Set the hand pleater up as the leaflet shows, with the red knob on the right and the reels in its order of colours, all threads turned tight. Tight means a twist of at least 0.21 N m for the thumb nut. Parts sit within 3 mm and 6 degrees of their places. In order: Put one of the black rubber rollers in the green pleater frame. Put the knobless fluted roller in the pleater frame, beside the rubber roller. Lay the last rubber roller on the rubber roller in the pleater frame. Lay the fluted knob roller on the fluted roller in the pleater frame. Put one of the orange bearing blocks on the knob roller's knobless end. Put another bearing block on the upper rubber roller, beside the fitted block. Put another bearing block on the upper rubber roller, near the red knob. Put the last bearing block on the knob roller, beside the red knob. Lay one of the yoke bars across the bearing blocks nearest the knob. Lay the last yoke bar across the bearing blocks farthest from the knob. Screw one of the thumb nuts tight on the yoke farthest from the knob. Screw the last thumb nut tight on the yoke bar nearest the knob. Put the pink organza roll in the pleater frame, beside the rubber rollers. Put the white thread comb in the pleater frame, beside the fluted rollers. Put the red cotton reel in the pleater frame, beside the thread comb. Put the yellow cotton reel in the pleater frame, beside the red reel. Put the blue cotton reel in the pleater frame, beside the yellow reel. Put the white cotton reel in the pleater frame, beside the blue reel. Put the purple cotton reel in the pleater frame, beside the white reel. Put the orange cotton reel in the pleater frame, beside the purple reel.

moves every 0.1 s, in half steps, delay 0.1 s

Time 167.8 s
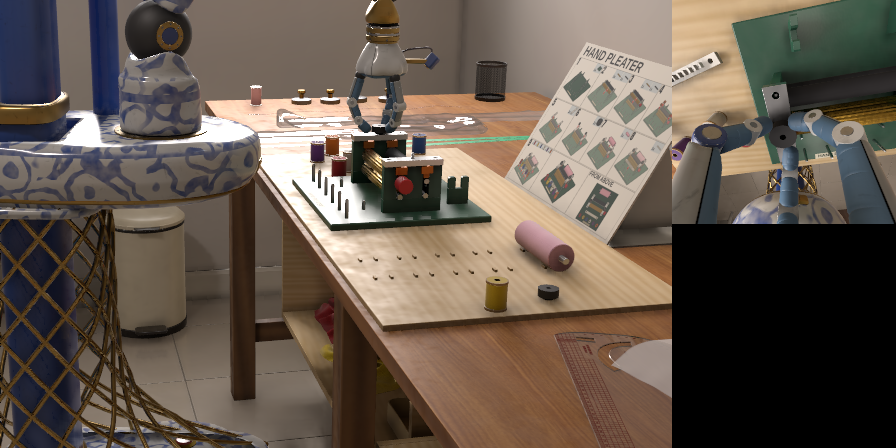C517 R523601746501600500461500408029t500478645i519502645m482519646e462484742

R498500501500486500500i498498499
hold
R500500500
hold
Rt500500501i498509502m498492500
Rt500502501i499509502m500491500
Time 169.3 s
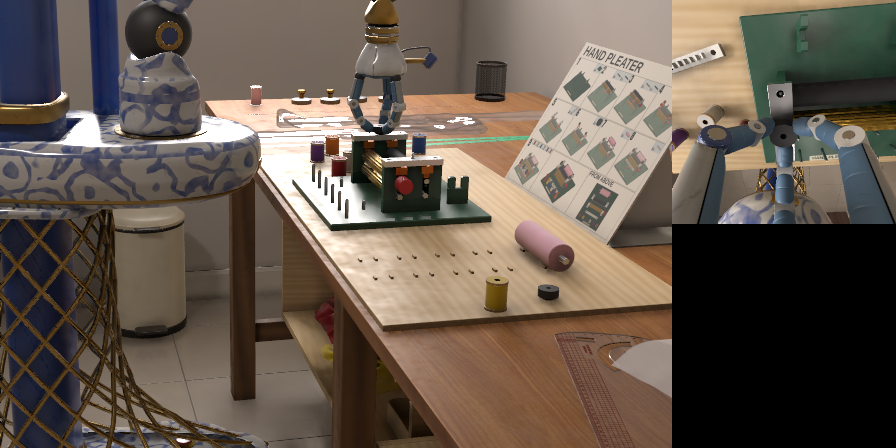C517 R523601747501600500465500406022t500481646i516509645m484511645e462484741

R500498500500538500500t500517492i480489489m517486490
R501500497500536500500t500519490i476489486m518483487
R501500497500530500500t500521489i473489484m518481486
R501498497500520500500i472491484m517480486
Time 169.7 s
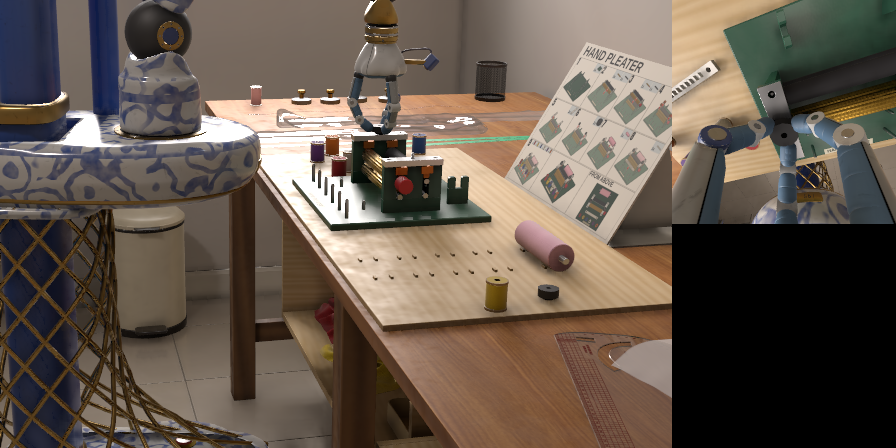C517 R523601747501600500441500419022t500481646i519506645m488513645e462484743

Rm515479486
Ri471493484m515478487
R503498497500504500500
Ri470494484m514477486
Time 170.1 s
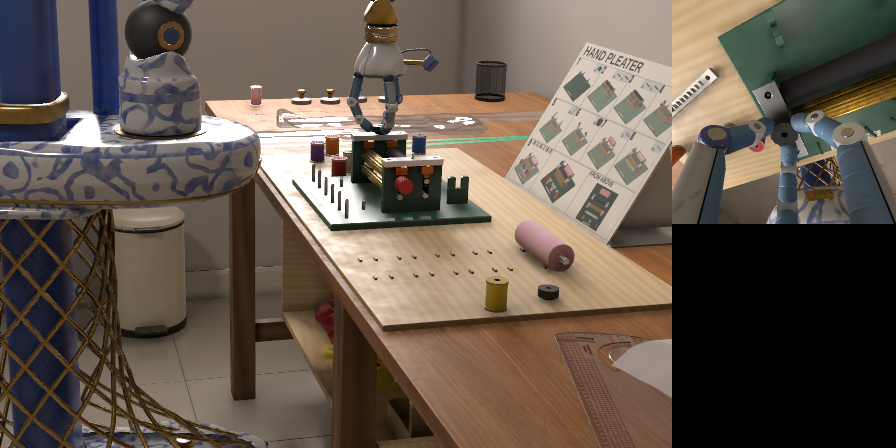C517 R523601747501600500437500423022t500481646i519505645m488513645e462484743

hold
Rt500516492i479492489m514483490
Rt500506498i492498497m504494497
Rt500499500i500501500m500501500
Rt500499500i501501500m499501500
R503500497t500499500i501501500m498500500
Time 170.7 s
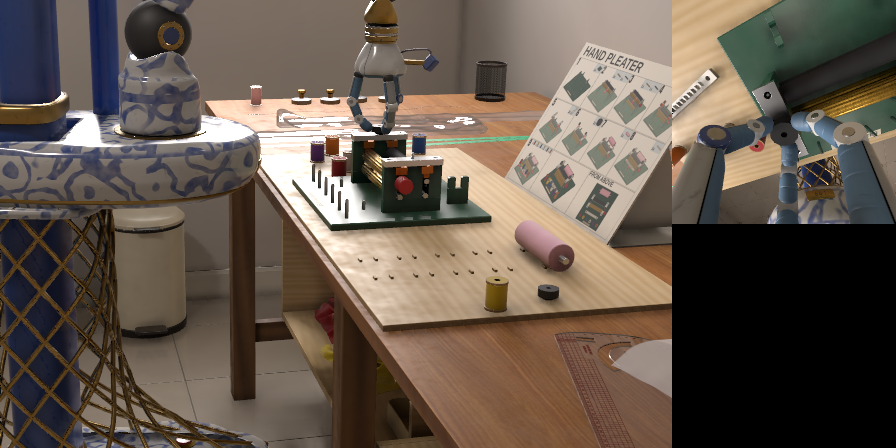C517 R523601747500600500436500423026t500478647i520506646m487515646e462484743

Rt500499500i502502500m498500500
Rt500495499i504504500m494501500
Rt500489499i508508500m487503500
Ri506508501m487502501
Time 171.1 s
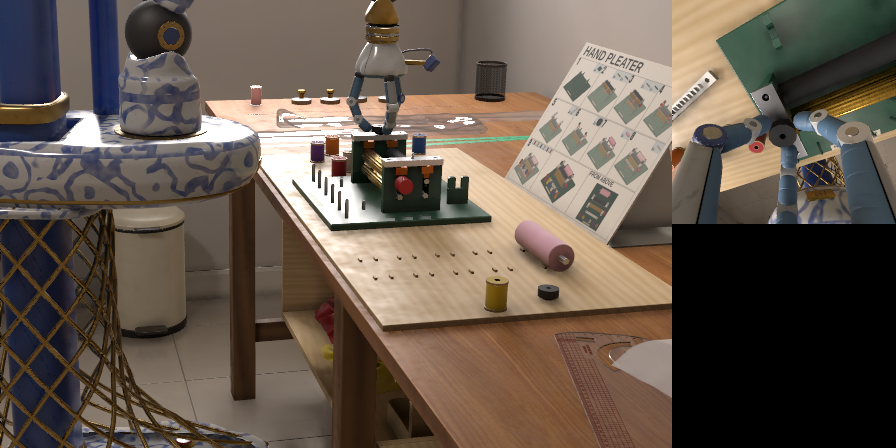C517 R523601746501600500435500424036t500473646i524509646m481516646e462484743

Rt500494500m492501501
Ri501503501m497499501
Rt500501500m499499500
Ri500501500
hold
R500498500
R500490500
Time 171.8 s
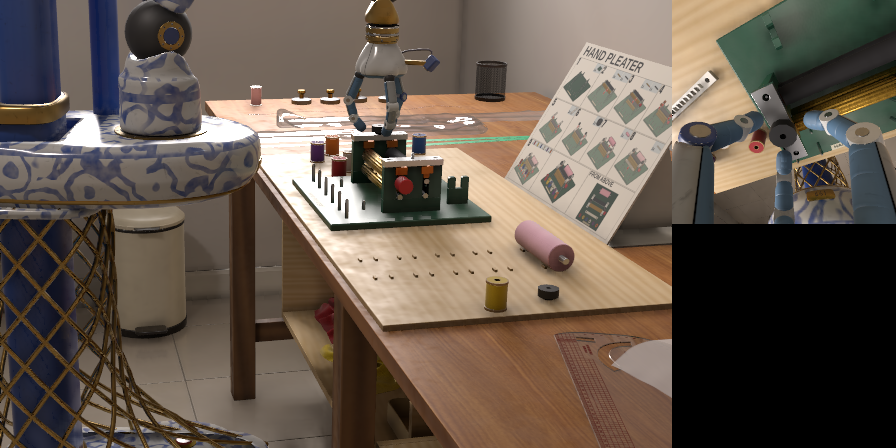C517 R523601746501600500435500424048t500468646i528516647m472516646e462484743

R500480500
R500468500
R500462500
R500466500
